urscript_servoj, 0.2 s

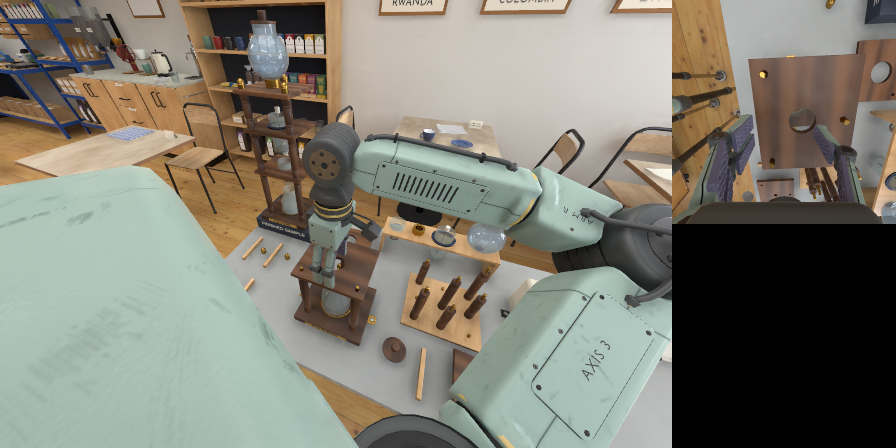R joints 12 108 -67 127 118 -96 8, 410 288 233, 1 1 -100, 93 38 1, 76. Torso joints 617. Base. Head 48 42. Camera 212 62 614, 50 55 -67, 74 -67 0
servoj([0.2041, 1.8860, -1.1649, 2.2136, 2.0583, -1.6795, 0.1475])
rq_move(93)
set_torso([0.617])
set_base([0.000, 0.000, 0.0000])
set_head([0.8326, 0.7299])

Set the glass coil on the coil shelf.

servoj([0.2552, 1.8760, -1.2020, 2.1095, 2.0170, -1.6789, 0.1364])
rq_move(89)
set_base([0.000, 0.000, -0.0001])
set_head([0.8305, 0.7302])
